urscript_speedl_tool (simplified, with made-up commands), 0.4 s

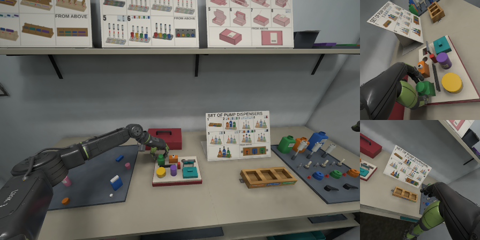R 383 143 158, 0 100 -1, 17 1 99, 96, tips 15 -12 123, 21 106 124, 4 106 125, -13 107 122, -28 104 102. L -111 520 481, 0 100 0, -93 0 -38, 36, tips 15 -21 124, 24 -72 125, 6 -72 126, -10 -40 65, -21 -39 60. Base. Head 10 30. Camera 607, 0 51 86, 100 0 0

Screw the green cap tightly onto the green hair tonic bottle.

right: speedl(in_tool([-0.001, 0.001, 0.000, 0.00, 0.00, 0.00]), a=5)
right: rq_move(0)
right: set_thumb([0.000, 0.000, 0.000])
right: set_index([0.000, 0.000, 0.000])
right: set_middle([0.000, 0.000, 0.000])
right: set_ring([0.000, 0.000, 0.000])
right: set_little([0.000, 0.000, 0.000])
left: speedl(in_tool([0.002, -0.005, 0.000, 0.00, 0.00, -1.36]), a=5)
left: rq_move(160)
left: set_thumb([0.000, 0.000, 0.000])
left: set_index([0.000, 0.000, 0.000])
left: set_middle([0.000, 0.000, 0.000])
left: set_ring([0.000, -0.002, 0.002])
left: set_little([0.000, 0.000, 0.000])
set_base([0.000, 0.000, 0.000])
set_head([0.00, 0.00])
